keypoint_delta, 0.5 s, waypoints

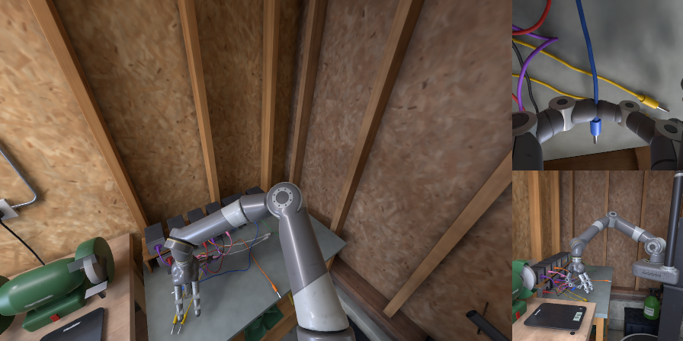R -281 784 385, -7 100 -4, 30 -1 -95, 0, tips 0 -13 158, 30 103 173, 0 7 160, -30 102 174. Base. Camera 847, 0 50 87, 100 0 0

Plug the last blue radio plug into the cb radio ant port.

R544446489500501503503501494t500503499i500507495m500495498r500508495 B500500500
